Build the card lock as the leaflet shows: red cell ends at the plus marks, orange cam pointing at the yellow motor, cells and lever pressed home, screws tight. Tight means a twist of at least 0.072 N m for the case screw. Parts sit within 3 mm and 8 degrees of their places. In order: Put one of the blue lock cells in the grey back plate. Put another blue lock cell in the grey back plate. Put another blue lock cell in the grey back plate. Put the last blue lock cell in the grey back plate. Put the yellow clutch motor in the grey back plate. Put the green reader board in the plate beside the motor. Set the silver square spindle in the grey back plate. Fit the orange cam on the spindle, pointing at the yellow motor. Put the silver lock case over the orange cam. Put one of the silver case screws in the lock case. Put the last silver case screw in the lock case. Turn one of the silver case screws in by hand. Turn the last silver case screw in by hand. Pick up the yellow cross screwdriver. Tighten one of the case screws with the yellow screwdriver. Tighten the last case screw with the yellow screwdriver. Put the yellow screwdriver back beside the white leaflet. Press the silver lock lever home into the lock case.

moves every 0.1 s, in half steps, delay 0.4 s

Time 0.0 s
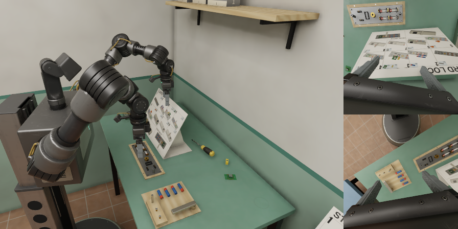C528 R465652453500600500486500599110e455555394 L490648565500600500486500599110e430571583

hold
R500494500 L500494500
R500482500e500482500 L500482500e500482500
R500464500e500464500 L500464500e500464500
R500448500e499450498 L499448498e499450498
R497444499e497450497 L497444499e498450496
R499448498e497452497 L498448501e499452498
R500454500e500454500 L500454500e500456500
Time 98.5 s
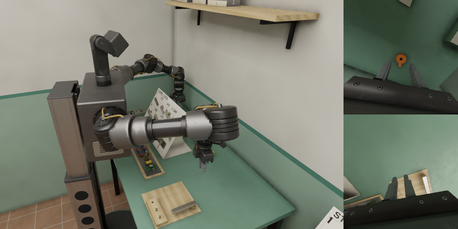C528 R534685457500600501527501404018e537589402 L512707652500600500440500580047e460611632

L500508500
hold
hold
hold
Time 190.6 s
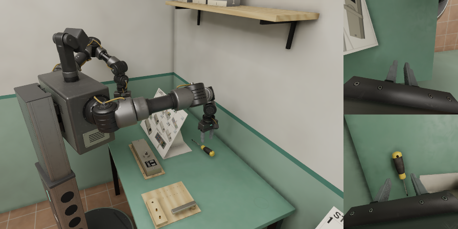C528 R551699535500600500416500445052e524604485 L417685609500600500400500494018e370584633

R500520500
R499510498
R500504500
hold
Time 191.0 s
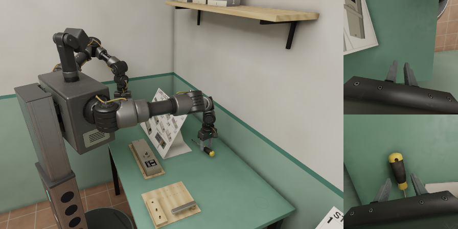C528 R551713535499600499417499444052e523614488 L417685609500600500400500494018e370584633

hold
hold
R500498500500500500460
R500498500500500500460
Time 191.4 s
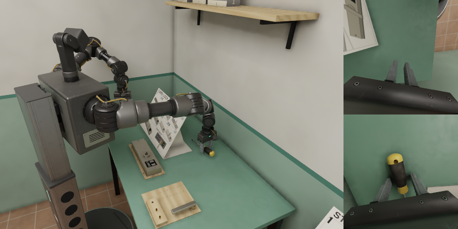C528 R551716535500600499417499444052e523616489 L417685609500600500400500494018e370584633

R500498500500500500460
R500500500500500500460
R500500500500500500465
hold
R500494500
R500484500
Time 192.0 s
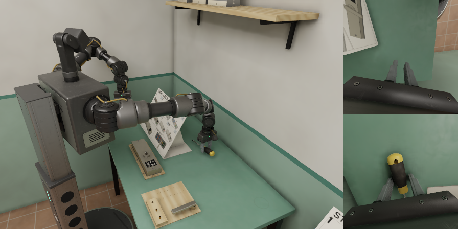C528 R551716535500600499417500444035e523616489 L417685609500600500400500494018e370584633

R500462500
R500434500
R497420499e508442484
R497424499e504444488
R499446498e502458490
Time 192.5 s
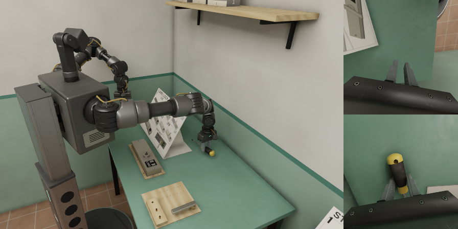C528 R551715535500600499417499444031e523616489 L417685609500600500400500494018e370584633

R502468499
R500488500
hold
R500496500
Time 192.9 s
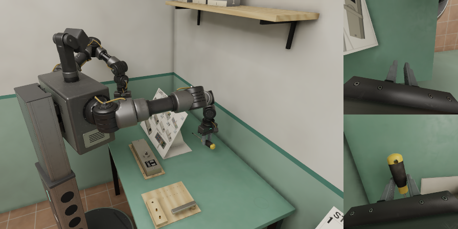C528 R551702535500600500417500444031e524606486 L417685609500600500400500494018e370584633

hold
R500498500
B500500499
B497500492
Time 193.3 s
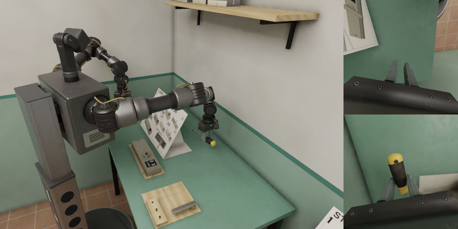C528 R551698535500600499417499444031e524603485 L417685609500600500400500494018e370584633

B492500480
R498498496 B486500464
R499496492 L500496494 B481501449
R501498491502502499500 L501496493 B477501438
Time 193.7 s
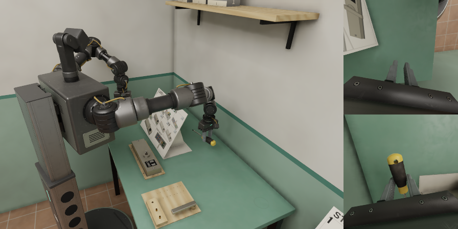C528 R551697535500600499417499444031e524603485 L417685609500600500400500494018e370584633

R501498493 B473502430
B471502424
B470502421
B471502425
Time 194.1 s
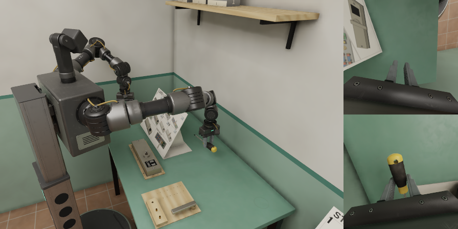C528 R551697516500600499412499452031e519603469 L424686602500600500400500503018e379584630

L500500500 B472502428
B476502437
B480502449
L500502504 B485501462
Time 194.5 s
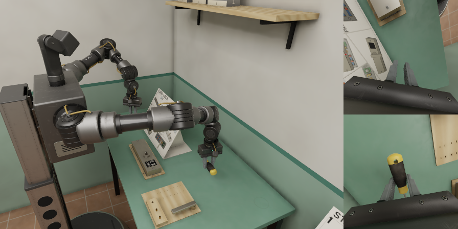C528 R544697472500600500404500472031e504603432 L438685583500600500403500524018e400584619

R500500506 B491501478
hold
R503500507 L500502504
hold
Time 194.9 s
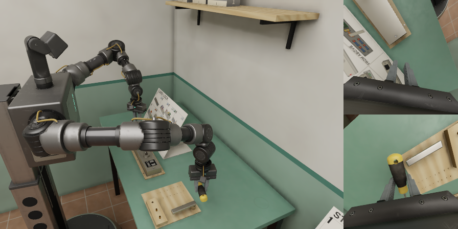C528 R530697434500600500400500490031e483603403 L447685563500600501409500541018e417584606

hold
hold
hold
hold
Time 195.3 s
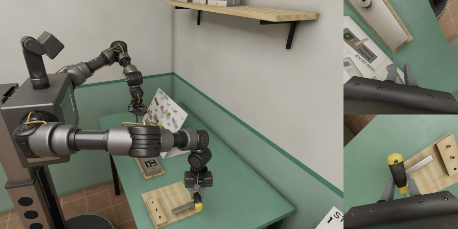C528 R527697428500600500400500494031e478603398 L448685559500600500411500545018e420584603

hold
R501488502503492501500 L500492500498492501500 B500500500
R498474501504480500500 L499478498496478500500
R493448505511456500500 L500454496491452499500
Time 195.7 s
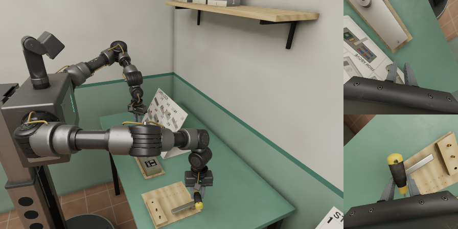C528 R527697428500600500400500494031e479603399 L448685560500600500411500545018e419584604

R486428512515434500500 L501436491487430499500
R479416522521420498500 L502426488483416501500
R472418531523412497500e481452460 L505424485482408503500e455470523
R462432540524412494500e481462460 L505430481482406508500e463472515
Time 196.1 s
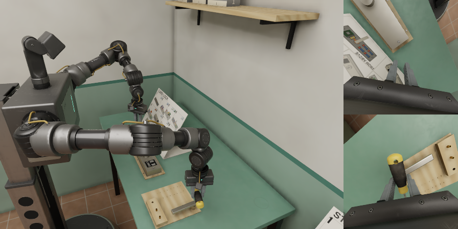C528 R527695428499600501401500488031e478601398 L448684560500600499408500539018e418584604

R455446547524412490500e483466464 L508432473479406511534e469478513
R450460551525412487500e482470462 L510438468478406514500e476484510
R445472555526414485500e484480466 L513440464478406516500
R443482556528414480500 L513448458477408518500
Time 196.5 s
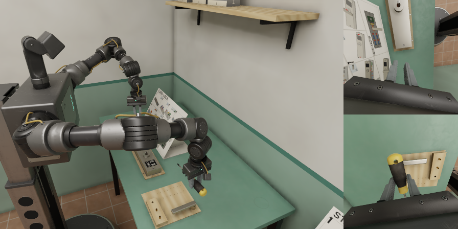C528 R523681432498599513419505442031e475591391 L448670558503599489401501487018e410579609

R443490556528416478500 L515454453476410521500
R445494555529418475500 L518464445476410525500
R443498556530418472500 L521472441477410527500
R443498556530418468500 L521482437476410530500e520508492
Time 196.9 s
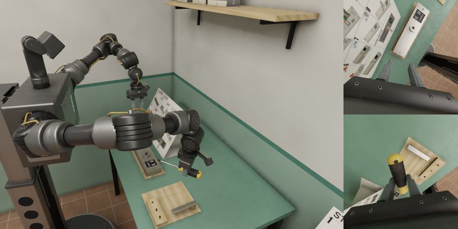C528 R514672442494596526467523408031e472585384 L450658552505597477429488430048e405575611

R443498556529420466500 L521488437474414530500e521510489
R441496557530424464500 L521492435473414535500
R440496558531424461500e499508492 L521496435472414538500
R438496560532426456500e500508496 L522498432471416540500
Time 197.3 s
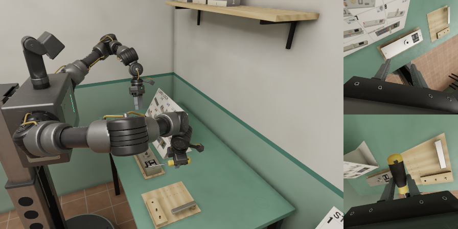C528 R502670453491591540527541413031e470585379 L454650541508594466486467407052e406576611

R440496560534428456500e503512503 L522498432472418542500
R437496561533430454500 L523496430471418545500
R437496561532434452500 L525496429472420546500
R442498554528446458500 L526498426470424547500
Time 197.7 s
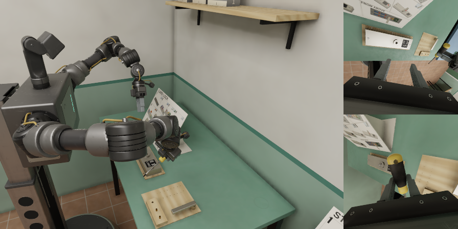C528 R491670465488584552576542450031e470587376 L458648528510589455548456424052e411578608

R454498545523460467500 L524498427471428549500
R469498530515474479500 L521498435475440543500e533526475
R485498515508486488500 L517496447480454534500e526516478
R493498505 L512498467487470521500
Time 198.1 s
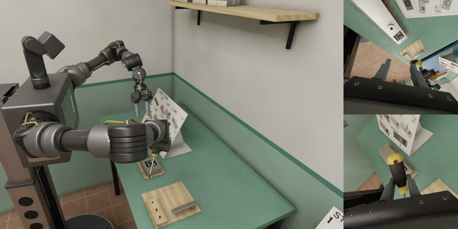C528 R478669477486576564598518500031e471589377 L463647515513582445590467471052e418584605

L506498482494484511500
hold
L499498498498498501500
hold
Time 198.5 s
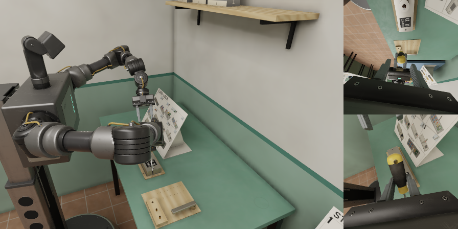C528 R472669483484571569598500522031e472592379 L467647502514576437599494515052e425589600

hold
L500500500
hold
R498500501
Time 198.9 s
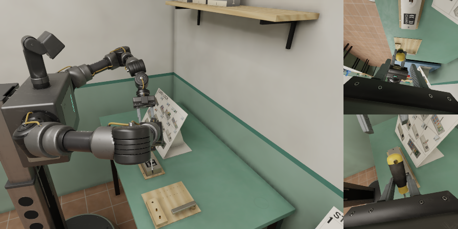C528 R471669483484571569597500522031e472592379 L468647500515575435597500523052e426590599

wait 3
L501508493
L502518484
L507536469
L510548457
L510554452
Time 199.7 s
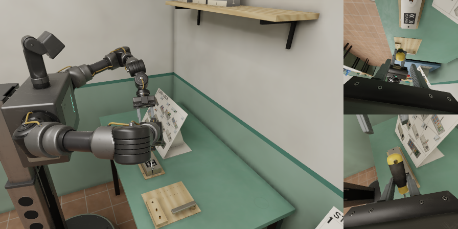C528 R471669484484571569598500522031e472592379 L468647500515575435597500523052e426591599

L510548457500500500500
L506536467
L502524480
L502512488500500500500
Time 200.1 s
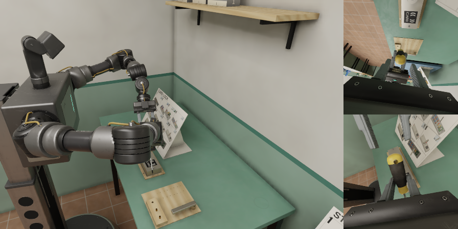C528 R471669484484571569598500522031e472592379 L469653494515575435597500522052e430594595

L500506496
hold
L499502498
L500500500500500500460
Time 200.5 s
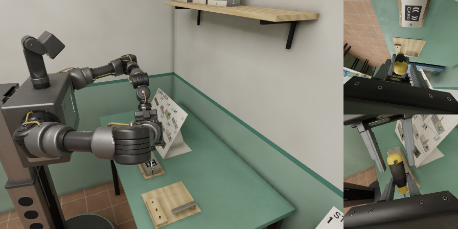C528 R471669483484571569598500522031e472592379 L471661487515575435597500522052e435600589

L500500500500500500460
L500498500500500500460
L500500500500500500462
L500500500
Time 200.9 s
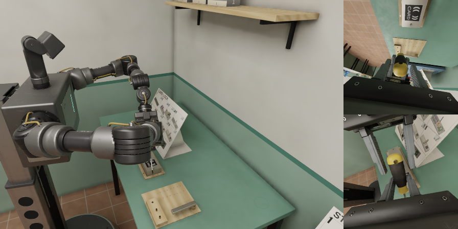C528 R471669484484571569598500522031e472592379 L471662487515575435597500522052e436601588

hold
hold
hold
hold
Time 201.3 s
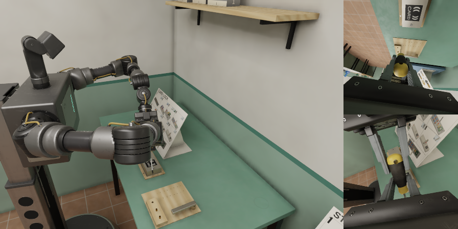C528 R471669484484571569598500522031e472592379 L471662487514575435598501522032e436601588

hold
R500498500500498500519 L499494503503498501500
R499498498 L497488508504496505500
R502490488 L485484532510488513500e489464509
R504480479 L473484559516478522500e479452517
R508460462 L460490590526464530500e470444528
R508450442497500499500 L451498611532454536500e467440525
R499464409481500497500 L448504619538446538500e469440519
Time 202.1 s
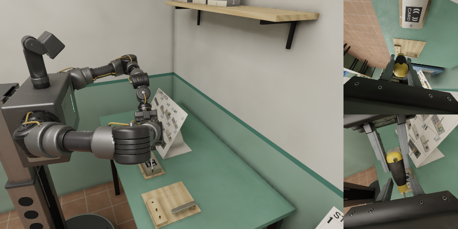C528 R471669483484571569597500523049e472592379 L470661488514576437597502524032e436599588

R487488380465500493500 L448504619539442536500e470442512
R483504366452500490500e457450455 L446504620541440531500
R481508361447500487500e461456469 L446504624542440528500
R483508360443500487500e469464478 L446502624542442522500
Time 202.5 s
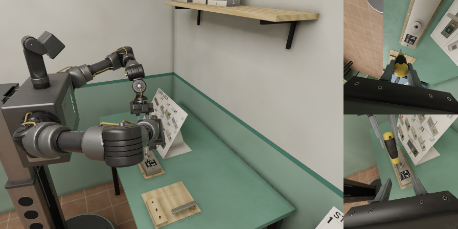C528 R473661474484572568597500523050e468588372 L462659506511589455585515550032e431589592

R483506362443500489500 L450502614537448517500e471448503
R483506362443500489500e478466494 L465506582526464511500e478460500
R484504364448500489500e482476492 L480510545515480505500
R487508391459500491500e491492493 L492512516
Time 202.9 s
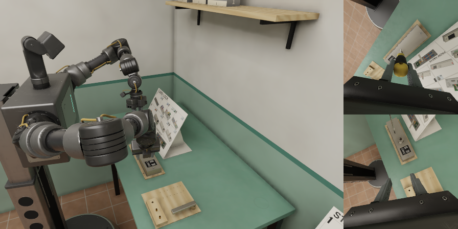C528 R470661448490590543597500522050e459578363 L452660530504599483555512582032e425579595

R493512425472500494500 L500510504
R497512462483500496500
R498510486
L498500501
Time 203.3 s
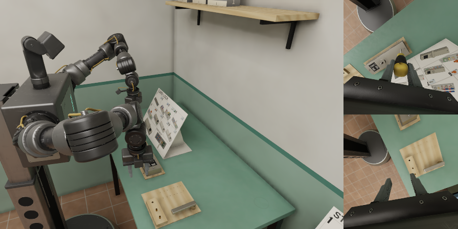C528 R466662422498599510598500522050e454572359 L446662544500600499536500593032e420572596

R497502499498500501500
R499500498
hold
hold
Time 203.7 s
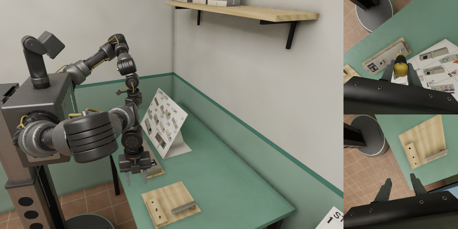C528 R466664415500600500598500522050e454572359 L446663544500600500535500594032e421573596

hold
L502500506
L505500513
L508508518
L508516518498500501500
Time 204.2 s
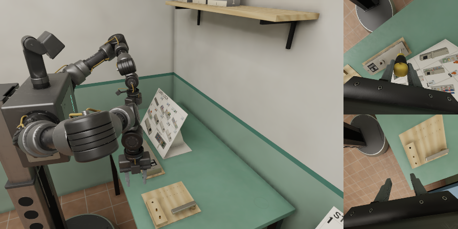C528 R466665415500600500598500522050e454572359 L446663544500600500535500594032e421573596

L505518513
L502516506
L500510500
hold
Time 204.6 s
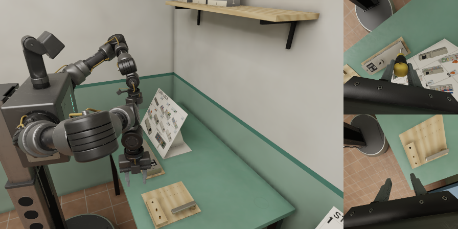C528 R466665415500600500598500522050e454572359 L447663546500600500535500594032e420574597

hold
hold
hold
L498504501498518501500
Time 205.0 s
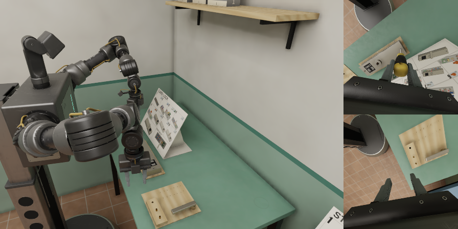C528 R466664415500600500598500522050e454572359 L448666548500600499535501593032e420576599

L497504499500540500500
L497504499500572500500
L500504500501598502500e502494495
L498504501501614502500
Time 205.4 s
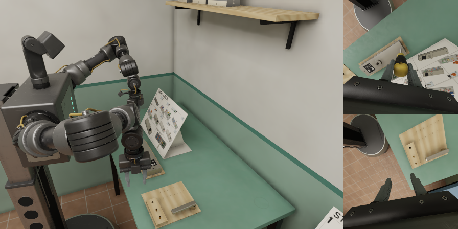C528 R466665415500600500598500522050e454572359 L448666548500600499536500593032e420576598

L498504501500618500500
L498504501502618499500e500494496
L499504503502620499500
L499504503502620499500
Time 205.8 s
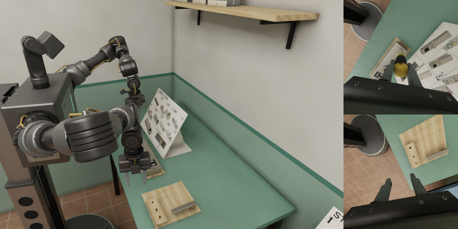C528 R466665415500600500598500522050e454572359 L447666547500600500572500570032e420576598

L501504502502620499500e502496495
L501504502502620499500
L501504502502620499500
L501504502502620499500e501496497
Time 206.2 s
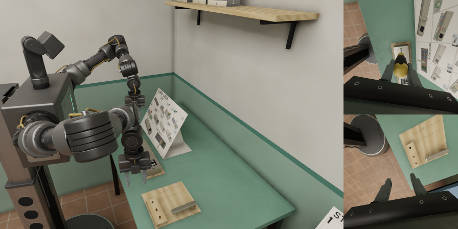C528 R465665415500600500598500522050e454572359 L447666547500600500600500497032e420575598

L503504501502620499500
L503504501501622497500
L503504501501620497500e499496498
L503504501499620498500
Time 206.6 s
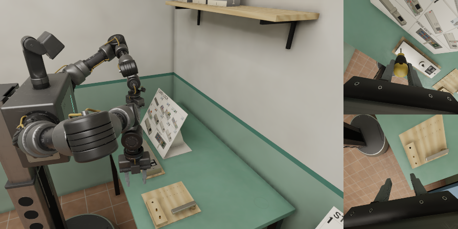C528 R465665415500600500598500522050e454572359 L447666547500600500567500426032e420574597

L503504501500620500500
L502504499501614497500e501498497
L502504499501602497500
L502504499499572498500
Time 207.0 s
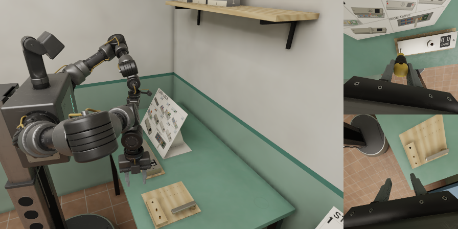C528 R465665415500600500598500522050e454572359 L447666548500600501493501400032e420573597

L503504501499546498500
L502504499499524498500
L502504499499514498500
hold
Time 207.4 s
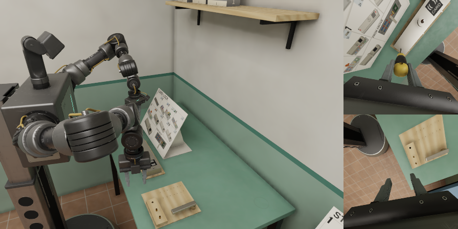C528 R466664415500600500598500522050e454572359 L447666548500600501428501430032e420572596

hold
hold
L502504499499502498500
L502502499499498498500
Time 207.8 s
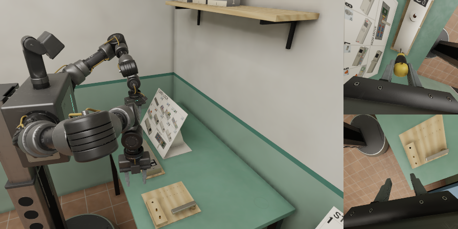C528 R465665415500600500598500522050e454572359 L447666548500600500416500445032e420572597

L502498499e498492494
L502492499
L502480499
L501466497501496497500
L504454488502476499500
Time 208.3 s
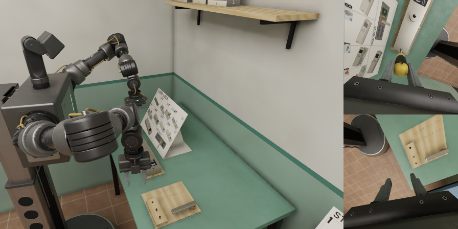C528 R465665415500600500598500522050e454572359 L447666548500600500416500445032e420573597

L509452475500454500500
L521462457500428500500
L526480444500412500500
L530494436500404500500e540494444
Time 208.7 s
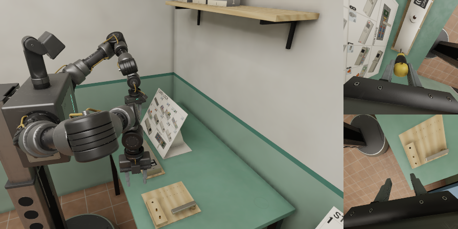C528 R466665415500600500598500522050e454572359 L448663548501600500417501444032e418569596

L528498436499402498500e538500445
L526500442499402498500e536504450
L524500444497402499500e533508454
L524500444498400501500e532508452
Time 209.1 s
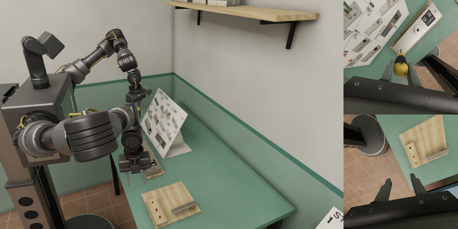C528 R466664415500600500598500522050e454572359 L451656540501600501448501415032e421565590

L524500444498400501500
L524498444500402500500e526504448
L523500445499402498500e519492442
L523500447499402498500e518494445
